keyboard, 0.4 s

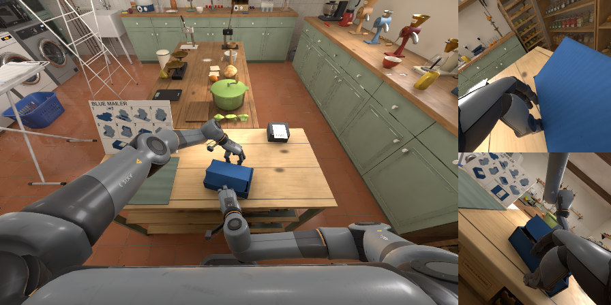R -21 649 248, -5 95 31, -18 -32 93, 40, tips 17 19 123, 26 75 125, 6 77 125, -13 40 67. L 25 658 456, 0 99 -13, -100 1 8, 32, tips 16 -23 124, 26 -71 125, 6 -71 124, -13 -40 66. Head -1 52. Camera 1502, 0 78 62, 100 0 0

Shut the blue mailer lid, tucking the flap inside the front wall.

R> d7 r8 w28 k4 l1 z2 middle 0 -2 0 L> x1 thumb 2 0 -1
